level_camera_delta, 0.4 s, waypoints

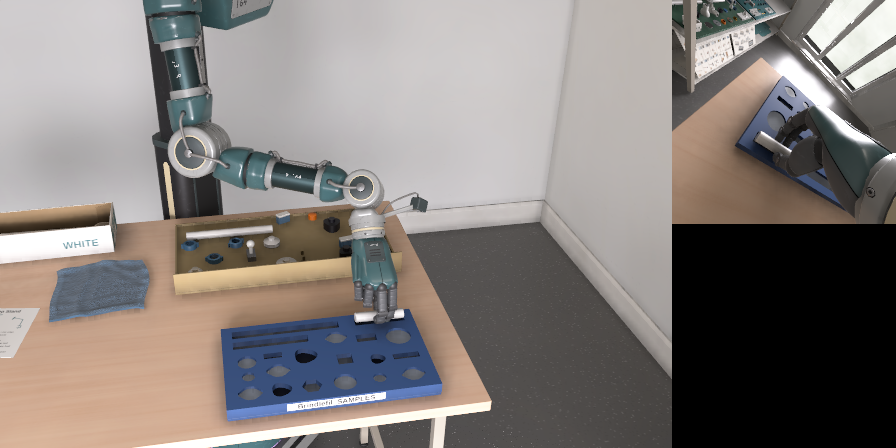R 79 818 1117, -3 100 -1, 19 0 -98, 13, tips 15 32 124, 24 60 125, 6 59 125, -10 43 56, -22 42 51. Base. Camera 1600, 0 49 87, 100 0 0

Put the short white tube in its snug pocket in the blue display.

R500502499500500500487t500511497i499496499m500494498r500500500l500500500 B500500500
